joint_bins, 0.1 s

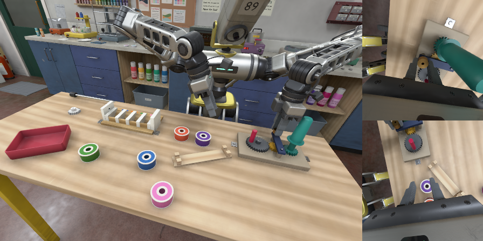R joints 134 37 -119 107 -44 58 -28, 410 -58 143, 6 44 -90, 99 -13 0, 36. L joints -44 138 52 116 118 -74 -34, 382 182 73, 0 0 -100, 100 -4 0, 25. Torso joints 240. Base. Camera 890 -120 411, -83 -7 -56, -12 99 5

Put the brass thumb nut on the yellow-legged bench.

128 128 128 128 128 128 128 84 128 128 128 128 128 128 128 0 128 128 128 128
